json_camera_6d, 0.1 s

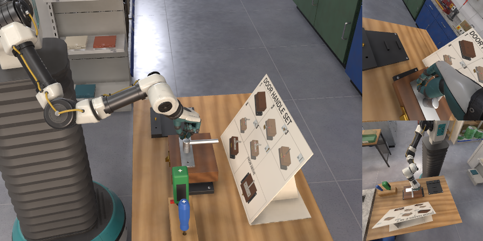R 12 48 1444, -1 81 58, 77 -36 52, 1, tips 15 37 124, 24 52 126, 6 54 125, -10 40 63, -21 39 58. Base. Camera 1010, -1 -80 -60
{"arm": {"position": [0.012, 0.048, 1.444], "rotation": [-0.637, -0.454, 0.623, 0.771, -0.364, 0.522], "gripper": 0.001, "thumb": [0.015, 0.037, 0.124], "index": [0.024, 0.052, 0.126], "middle": [0.006, 0.054, 0.125], "ring": [-0.010, 0.040, 0.063], "little": [-0.021, 0.039, 0.058]}, "base": [0.000, 0.000, 0.000]}

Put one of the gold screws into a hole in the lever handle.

{"arm": {"position": [0.012, 0.052, 1.446], "rotation": [-0.637, -0.454, 0.624, 0.771, -0.364, 0.522], "gripper": 0.000, "thumb": [0.015, 0.039, 0.124], "index": [0.024, 0.050, 0.126], "middle": [0.006, 0.054, 0.125], "ring": [-0.010, 0.040, 0.063], "little": [-0.021, 0.039, 0.058]}, "base": [0.000, 0.000, 0.000]}
